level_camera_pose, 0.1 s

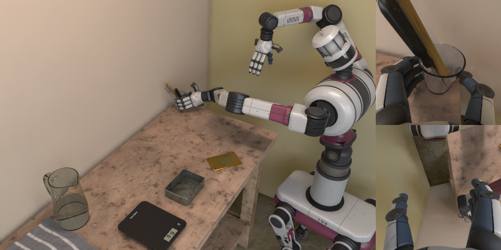R 375 841 1698, 0 100 0, -67 0 -74, 126, tips 0 -75 145, 23 74 147, 0 74 147, -23 74 147. L -47 1097 1792, -88 34 32, 34 0 94, 68, tips 0 46 145, 23 -39 147, 0 -39 147, -23 -38 147. Camera 1144, 0 58 82, 100 0 0
R594710674500600500433500426126t500500500i500500500m500500500r500500500 L488774698412534532534500594068t500500500i500500500m500500500r500500500

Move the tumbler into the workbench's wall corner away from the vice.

L488774698412534532534500594081t500507500i500490500m500491500r500489500
